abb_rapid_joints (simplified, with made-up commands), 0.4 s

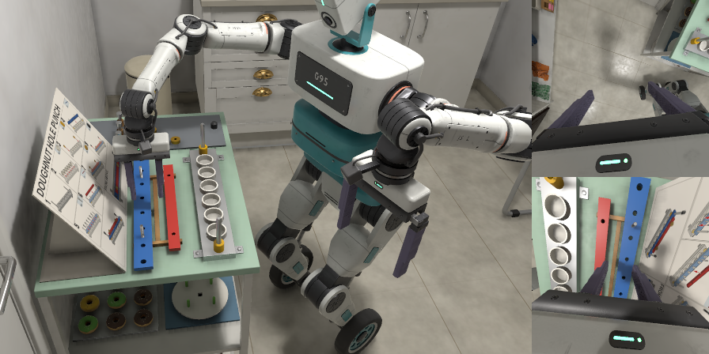R joints 102 16 -111 60 -70 79 -24, 592 -126 80, 2 4 -100, 90 -44 0, 56. L joints 148 60 -130 80 114 -107 14, 430 449 300, 0 0 -100, 0 -100 0, 128. Torso joints 298. Base. Camera 998 816 972, -50 -59 -64, -79 61 6
T_ROB_R: MoveAbsJ [102.1,16.3,-111.3,59.7,-69.7,78.9,-24.1], v10, fine, tool0;
T_ROB_R: g_MoveTo 55.6;
T_ROB_L: MoveAbsJ [148.4,59.6,-129.9,79.8,113.9,-107.4,14.0], v10, fine, tool0;
T_ROB_L: g_MoveTo 128.0;
Set_torso [298.3];
Set_base [0.0,0.0,0.0];

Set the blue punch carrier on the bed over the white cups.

T_ROB_R: MoveAbsJ [99.5,16.2,-112.5,56.0,-71.0,78.8,-27.4], v100, fine, tool0;
Set_base [-0.2,0.0,0.0];
